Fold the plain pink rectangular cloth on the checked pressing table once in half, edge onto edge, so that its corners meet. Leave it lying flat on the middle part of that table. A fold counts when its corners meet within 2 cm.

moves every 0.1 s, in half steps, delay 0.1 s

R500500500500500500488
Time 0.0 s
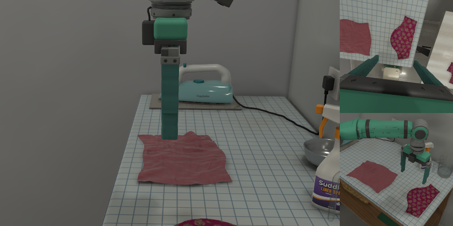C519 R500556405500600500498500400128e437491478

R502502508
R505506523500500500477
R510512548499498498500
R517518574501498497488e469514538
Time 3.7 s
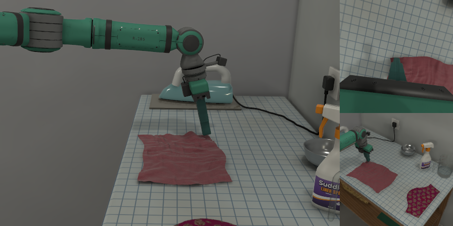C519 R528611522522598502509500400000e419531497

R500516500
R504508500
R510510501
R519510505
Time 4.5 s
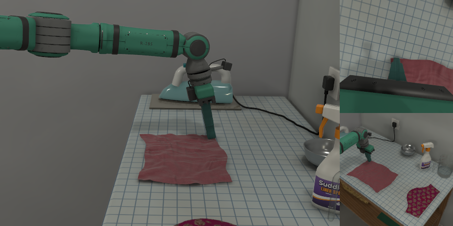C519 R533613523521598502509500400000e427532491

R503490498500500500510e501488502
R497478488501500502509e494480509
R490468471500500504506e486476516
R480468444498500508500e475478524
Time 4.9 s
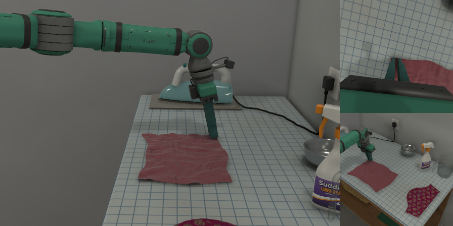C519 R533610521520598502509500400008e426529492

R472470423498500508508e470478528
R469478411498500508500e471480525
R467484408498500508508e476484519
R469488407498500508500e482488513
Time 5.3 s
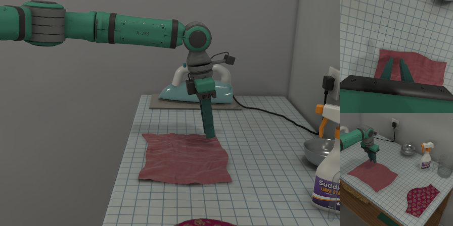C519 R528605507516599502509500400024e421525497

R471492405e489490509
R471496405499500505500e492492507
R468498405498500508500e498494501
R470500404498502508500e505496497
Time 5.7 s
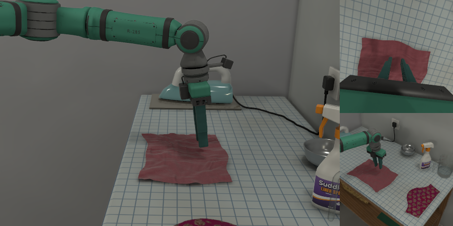C519 R521603487511599502509501400032e417523499

R471502405497502507500e509498495
R471508405497500507500e513502490
R471512410498500508500e518504487
R475516420498500508500e521508485
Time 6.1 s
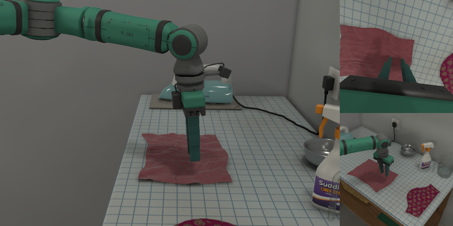C519 R513604464506600501508500400032e420522497

R481518434498500508500e521510485
R487518456
R494514475499500505500
R498506489
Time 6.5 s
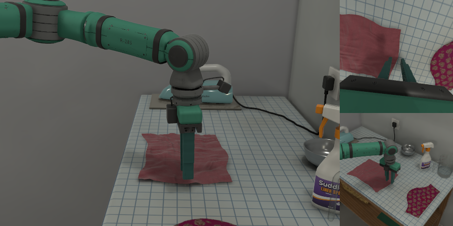C519 R510607453502600500508500400032e423524495

R500502496
hold
hold
R499504503500502500500
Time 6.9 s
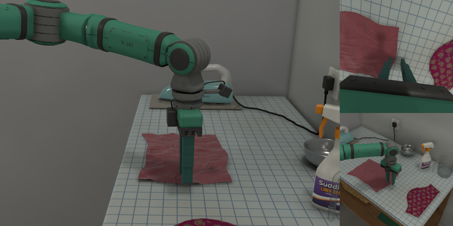C519 R509608451500600500508500400032e424524494

R499510505500504500500
R500518507500508500500
R499524505500510500500
R499522503
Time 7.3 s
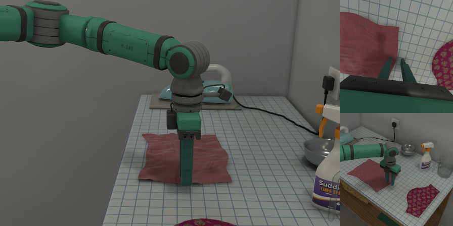C519 R509611452500600500504500400032e423526494

R498514501
R500510500
R500506500500500500490
R500506500
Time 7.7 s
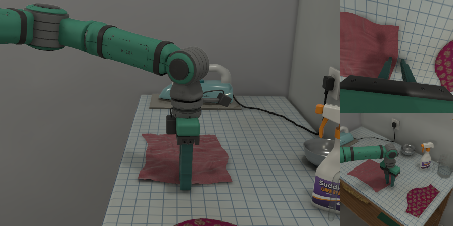C519 R509614453500600500503500400031e423528494

R499506503500500500480
R499506503
R499506503500500500494
R499506503500500500494
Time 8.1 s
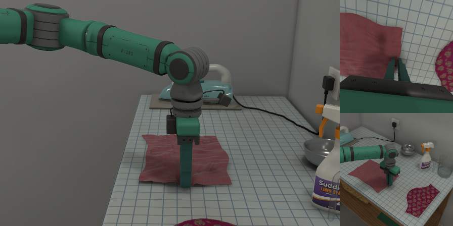C519 R509614453500600500503500400003e423528494

R499506503
hold
hold
hold
R499496503487500498500e486504511
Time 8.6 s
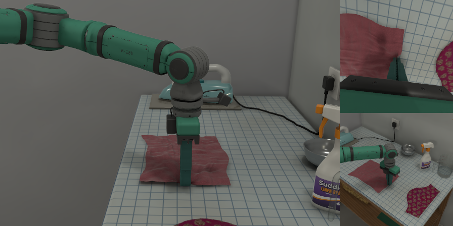C519 R509614454500600500503500400002e423528495

R498486508476500498500
R499478517467500499500
R500474523464500498500
R501478532464500498500
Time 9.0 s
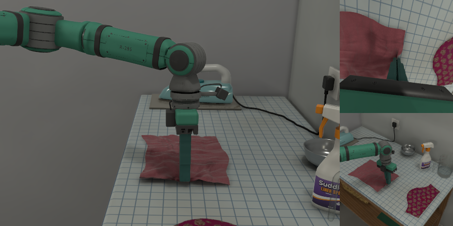C519 R509611456500599485503485401002e418530498

R500484538464500498500
R497490546464500498500
R498494555464500498500e488528500
R498500567469500500500e501520495
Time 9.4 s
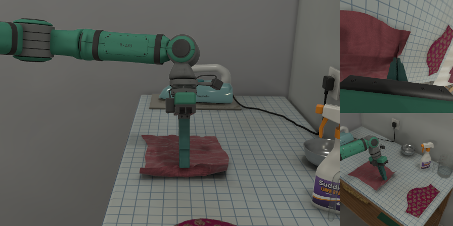C519 R509607465501590456502456410002e411539500

R497504577478500499500e511512491
R497506584496500500500e514496492
R497506591512500500500e514480496
R498504590519500500500e515474498
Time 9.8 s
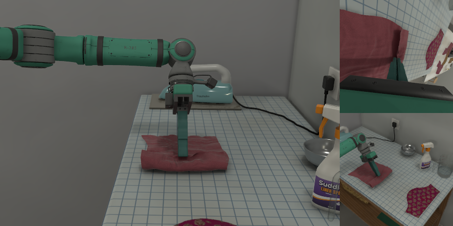C519 R508608482501584446502446416002e414539499

R498504590520500502500e516474495
R498504590520500502500e519474493
R497504591519500500500e521476492
R498504590519500500500e523478488
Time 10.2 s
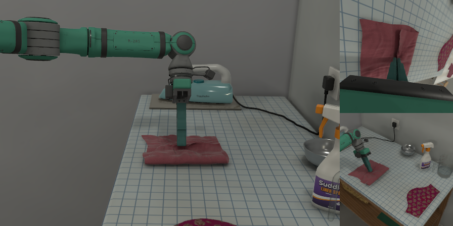C519 R508609502501590457502457410002e418534497

R497504588519500500500e529480482
R499504575517500501500
R497506560514500501500
R500506542510500501500
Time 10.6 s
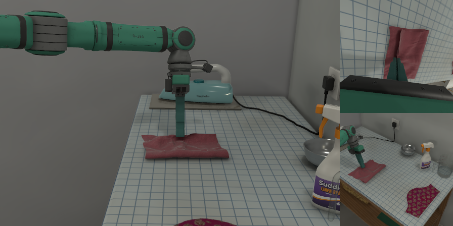C519 R507610517501594467502467406002e423531494

R499504529507500500500
R503500512
hold
hold
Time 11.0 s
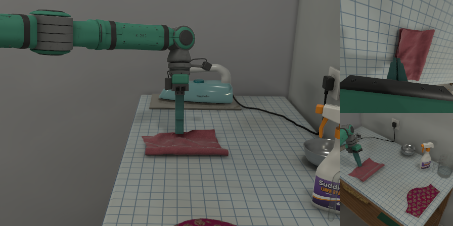C519 R507610524501596472502472404002e427531491

hold
hold
hold
hold
R500498496500500500512
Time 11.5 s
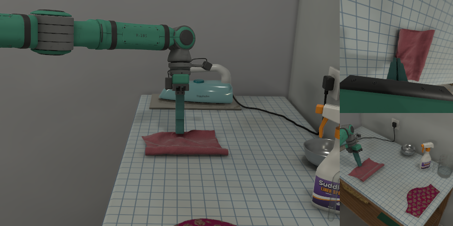C519 R508610524501596472502472404002e427530491

R499498498500500500518
R501494502
R501488502500500500508
R501480502503500501500
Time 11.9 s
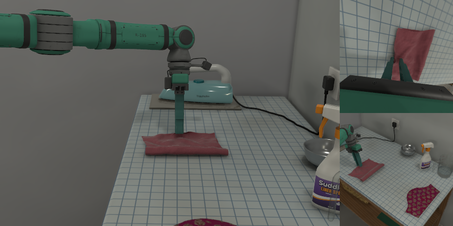C519 R507610525501596472502472404020e427530491

R501476502506502499512
R500478500507512496500
R500480496506526494512
R504478479508546490500e475484520
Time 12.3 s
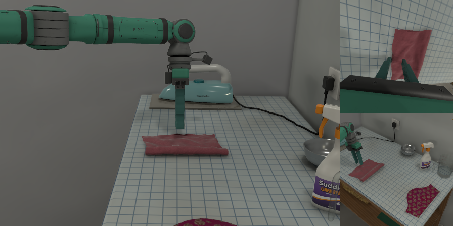C519 R507605525501597476498476403040e423528495

R504476465511562487512e464480529
R504482449511570487500e463486527
R507488435512570488512e472490519
R509492427511570491500e481494511
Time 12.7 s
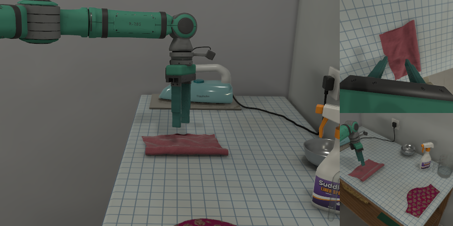C519 R508601518500598483457485411064e416525500

R507498423509570492512e490496506
R508508425509570492500e498500501
R509514434510570494512e502502499
R506522445510570497500e509504495
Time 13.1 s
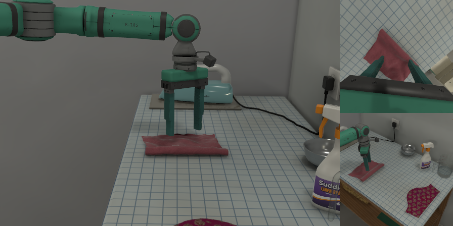C519 R510601499500600492413496451099e414524501

R505526457511568498512e510506494
R503522475508552498500e507506496
R498518489504534500500
R500522496503518501500
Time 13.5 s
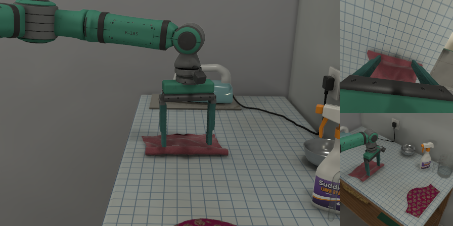C519 R511606492500600499401500490112e415524500

R504528495
R503528498
R502522499
R500514500
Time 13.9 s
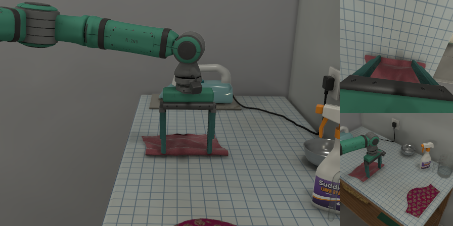C519 R511611492500600500400500498112e416527500

R500510500
R498506501500500500500
hold
R498494501
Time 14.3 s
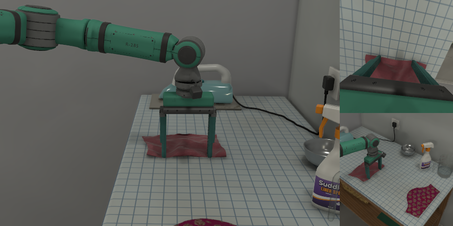C519 R511613491500600500400500498112e416529499

R500484500
R500464500
R500448500500500500516e499466505
R500430504e497456507
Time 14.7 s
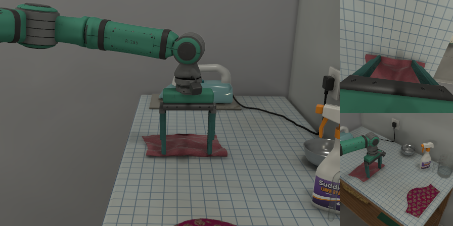C519 R511610491500600500400500498112e416527500

R501418509e496454505
R499416514e496456505
R499424517e497458502
R500444519
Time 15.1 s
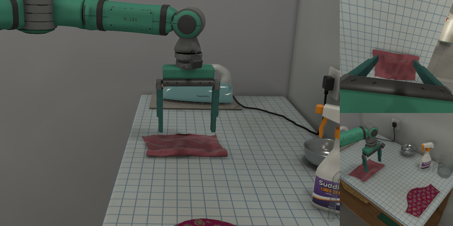C519 R511593493500600500400500498128e415517501

R500468516
R501486509
hold
hold
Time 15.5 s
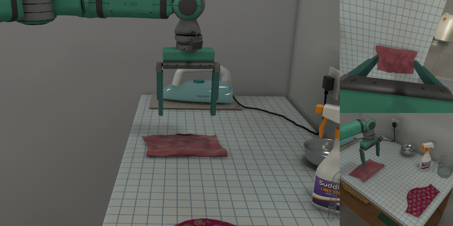C519 R511585497500600500400500498128e414513501

hold
hold
hold
hold
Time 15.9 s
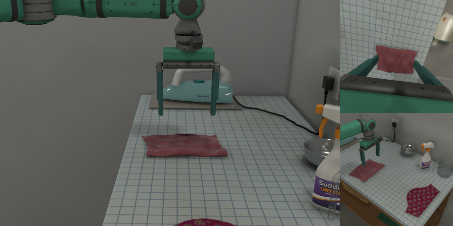C519 R511585496500600500400500498128e414513501

hold
hold
hold
hold
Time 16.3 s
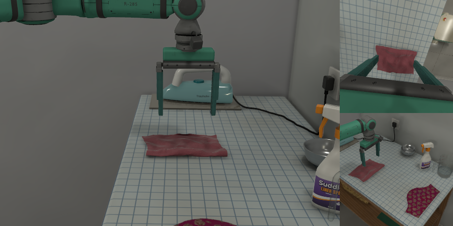C519 R511585496500600500400500498128e415513501

done
